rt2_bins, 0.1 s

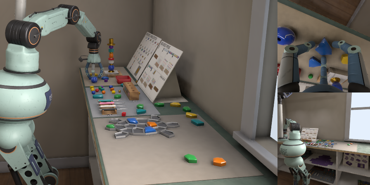R 309 598 820, 0 -1 -100, 9 100 -1, 54, tips 0 -35 146, 30 17 146, -31 17 146. Base. Camera 277 -1790 1362, 13 96 -26, 99 -13 2

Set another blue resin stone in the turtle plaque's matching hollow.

0 128 128 127 128 128 128 168 128 128 128 127 128 128 129 127 128 128 128 128
